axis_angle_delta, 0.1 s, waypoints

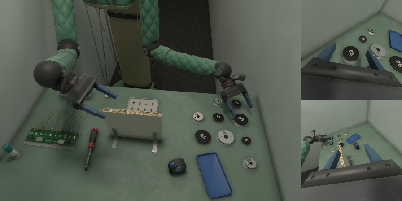R 794 310 329, 4 90 -44, 100 -4 1, 76. L 483 806 62, 67 59 -46, 66 -75 -1, 93. Camera 1135 584 843, -59 -21 -78, -28 96 -5

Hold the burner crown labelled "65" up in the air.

right position: -0.4 0.7 0.0; rotation: -0.85 -0.14 0.50 0.7
left position: 0.9 0.1 -0.7; rotation: -0.68 0.53 0.50 1.2
